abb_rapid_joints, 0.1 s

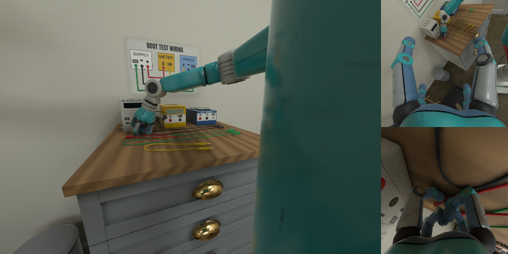R joints 71 72 -76 79 97 -50 -96, 601 -407 0, 41 19 -89, -45 90 -1, 4, tips 0 -10 110, 8 0 74, 0 8 110, -3 0 74. L joints 86 58 -15 106 -69 85 -65, 384 127 428, 26 -79 -55, -87 -45 23, 126, tips 0 73 123, 73 0 123, 0 -73 123, -73 0 123. Torso joints 409. Base. Head -58 13. Camera 127 -79 159, 52 -83 -23, -85 -53 0
T_ROB_R: MoveAbsJ [70.9,72.2,-76.4,79.5,97.2,-50.4,-96.0], vmax, fine, tool0;
T_ROB_R: g_MoveTo 4.2;
T_ROB_R: Set_thumb [0.0,-9.7,110.4];
T_ROB_R: Set_index [8.2,0.0,74.3];
T_ROB_R: Set_middle [0.0,7.9,110.1];
T_ROB_R: Set_ring [-3.4,0.0,74.1];
T_ROB_L: MoveAbsJ [86.3,58.1,-14.9,106.3,-68.5,85.4,-64.8], vmax, fine, tool0;
T_ROB_L: g_MoveTo 126.1;
T_ROB_L: Set_thumb [0.0,72.7,123.1];
T_ROB_L: Set_index [72.8,0.0,123.1];
T_ROB_L: Set_middle [0.0,-72.8,123.1];
T_ROB_L: Set_ring [-72.8,0.0,123.1];
Set_torso [409.1];
Set_base [0.0,0.0,0.0];
Set_head [-57.9,13.2];

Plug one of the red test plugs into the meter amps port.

T_ROB_R: MoveAbsJ [71.8,73.1,-75.8,80.4,97.4,-51.6,-95.5], vmax, fine, tool0;
T_ROB_R: g_MoveTo 0.0;
T_ROB_R: Set_thumb [0.0,6.0,97.0];
T_ROB_R: Set_index [75.2,0.0,122.3];
T_ROB_R: Set_middle [0.0,-14.1,89.1];
T_ROB_R: Set_ring [-75.0,0.0,122.1];
